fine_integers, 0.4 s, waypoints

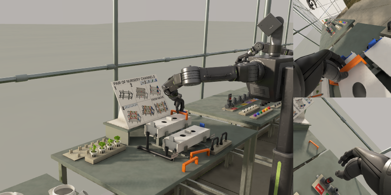R 522 -379 1223, 13 5 -99, 93 34 14, 20, tips 12 23 105, 20 56 105, 5 56 105, -8 34 55, -18 33 49. L 479 289 995, 1 -1 -100, -17 99 -1, 11, tips 13 -27 104, 20 -51 105, 5 -51 105, -9 -36 47, -18 -35 43. Base. Camera -839 1624 1545, 75 -61 -24, -63 -78 2
52239,-37948,122255,17546,25063,1791,1968,1233,2344,10460,2000,5574,10520,549,5568,10496,-845,3380,5543,-1820,3311,4947,47887,28917,99451,-2639,31254,-210,1110,1276,-2718,10387,2017,-5076,10490,522,-5099,10478,-888,-3591,4672,-1837,-3485,4256,0,0,0

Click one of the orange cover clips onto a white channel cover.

52225,-37971,122261,17460,25158,1720,1939,1239,2353,10461,1999,5579,10518,551,5574,10493,-854,3388,5466,-1757,3289,4884,47887,28917,97851,-2619,31246,-202,0,1474,-4176,9846,1875,-4408,10267,446,-4397,10168,-907,-3612,4641,-1803,-3483,4257,-2,-22,-1
